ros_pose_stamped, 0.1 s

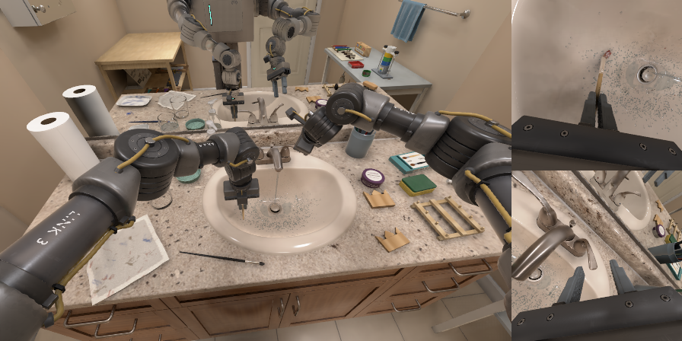R 729 -213 1001, 67 0 -74, 63 -52 57, 45. L 604 2 827, 7 0 -100, 3 -100 1, 6. Base. Head -5 44. Camera 132 -7 1462, 71 -6 -70, -8 -100 0
right_pose: {position: {x: 0.7292, y: -0.2125, z: 1.0008}, orientation: {x: 0.815, y: 0.455, z: 0.313, w: 0.177}}
right_gripper: {position: 0.0451}
left_pose: {position: {x: 0.6036, y: 0.0018, z: 0.8270}, orientation: {x: 0.999, y: 0.016, z: 0.035, w: 0.002}}
left_gripper: {position: 0.0061}
base: {forward: 0.0000, left: 0.0000, turn_left: 0.000}
head: {pan: -0.079, tilt: 0.776}

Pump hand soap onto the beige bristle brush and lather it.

right_pose: {position: {x: 0.7292, y: -0.2121, z: 1.0008}, orientation: {x: 0.815, y: 0.455, z: 0.313, w: 0.177}}
left_pose: {position: {x: 0.5799, y: 0.0045, z: 0.8278}, orientation: {x: 0.999, y: 0.017, z: 0.036, w: 0.001}}
left_gripper: {position: 0.0000}
